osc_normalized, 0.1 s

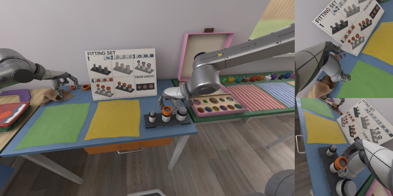R 483 -159 847, 0 0 -100, 77 64 0, 44, tips 13 18 134, 26 79 136, 6 77 136, -11 43 71. L 652 342 882, 0 0 -100, -87 50 0, 67, tips 12 -10 134, 26 -93 136, 7 -93 135, -11 -44 71. Base. Head -8 42. Camera 138 -11 1249, 73 -10 -67, -14 -99 0

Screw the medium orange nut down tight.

[0.000, 0.000, 0.000, 0.000, 0.000, 0.000, 0.51, 0.016, 0.099, -0.047, -0.005, -0.049, -0.014, 0.000, -0.046, -0.018, 0.000, 0.000, -0.006, 0.000, 0.000, 0.000, 0.000, 0.000, 0.000, -0.29, 0.000, 0.000, 0.000, 0.000, 0.000, 0.000, 0.000, 0.000, 0.000, 0.000, 0.000, 0.000, 0.000, 0.000, 0.000, 0.000, 0.000]
